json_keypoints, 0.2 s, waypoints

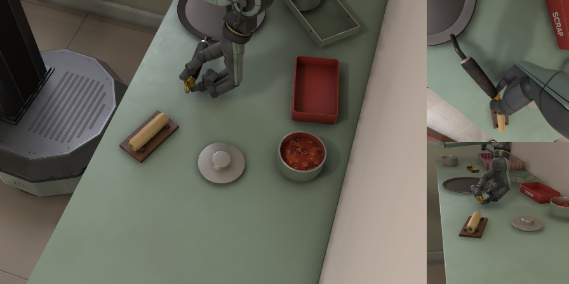R 666 -188 48, -71 -50 -50, 55 6 -84, 11, tips 20 34 149, 21 76 150, 8 53 89, -13 48 80. Camera 1010 -949 1122, -19 49 -85, 93 36 0
{"arm": {"points": [750.9, -128.8, 107.7, 657.1, -189.1, 60.9, 674.1, -187.4, 34.9], "thumb": [19.5, 34.0, 148.5], "index": [21.1, 75.5, 150.3], "middle": [8.0, 52.9, 89.4], "ring": [-13.3, 48.5, 79.8]}}

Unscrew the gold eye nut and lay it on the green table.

{"arm": {"points": [744.0, -129.3, 116.2, 658.1, -188.9, 56.3, 670.5, -187.7, 40.7], "thumb": [20.5, 51.0, 144.5], "index": [22.1, 64.5, 146.3], "middle": [8.0, 52.9, 85.4], "ring": [-13.3, 48.5, 75.8]}}
